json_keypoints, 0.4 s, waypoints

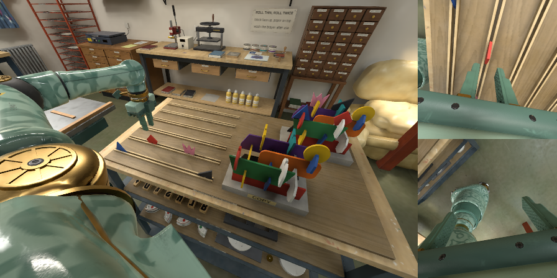R 353 -289 293, 0 0 -100, 0 -100 0, 110. L 314 628 126, 0 0 -100, 90 43 0, 26. Base. Head 46 41. Camera 117 61 522, 52 54 -66, 72 -69 0
{"right": {"points": [353.3, -289.1, 413.0, 353.3, -224.1, 293.0, 353.3, -354.1, 293.0]}, "left": {"points": [314.0, 628.3, 245.6, 334.7, 637.8, 125.5, 292.7, 617.9, 125.7]}, "base": [0.0, 0.0, 0.000], "head": [0.803, 0.715]}

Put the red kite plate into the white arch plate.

{"right": {"points": [353.7, -289.3, 412.8, 353.7, -224.3, 292.8, 353.7, -354.3, 292.8]}, "left": {"points": [312.7, 631.4, 221.7, 333.5, 641.8, 101.8, 291.5, 621.9, 101.7]}, "base": [0.1, 0.0, 0.000]}
